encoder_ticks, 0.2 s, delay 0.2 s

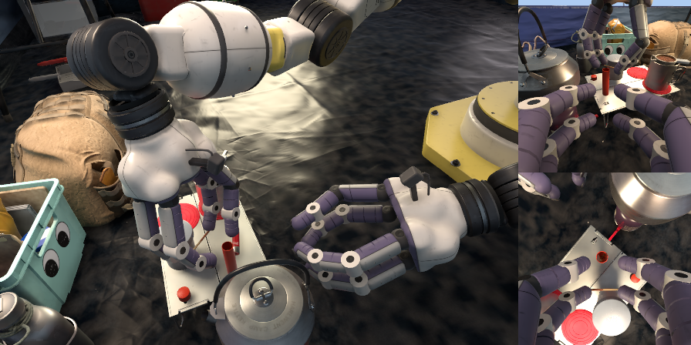R joints 84 0 -19 49 32 -108 -8, 992 -153 183, -11 22 -97, 89 46 1, 46, tips 29 -36 235, 29 36 235, -29 37 235, -29 -37 234. L joints 25 -9 -18 111 17 -48 65, 849 -30 185, 77 -54 -34, -57 -82 0, 30, tips 29 28 235, 29 -28 234, -29 -28 234, -29 28 234. Torso joints 38. Camera 1086 210 652, -38 -64 -66, -83 55 -6
3001,2043,1827,2602,2408,821,1955,46,29,-36,235,29,36,235,-29,37,235,-29,-37,234,2330,1951,1844,3314,2244,1500,2782,30,29,28,235,29,-28,234,-29,-28,234,-29,28,234,38

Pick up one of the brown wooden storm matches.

3012,2042,1853,2633,2393,791,2057,47,29,-36,235,29,37,235,-29,35,234,-29,-36,234,2330,1951,1844,3314,2243,1500,2782,30,29,28,235,29,-28,234,-29,-28,234,-29,28,234,37
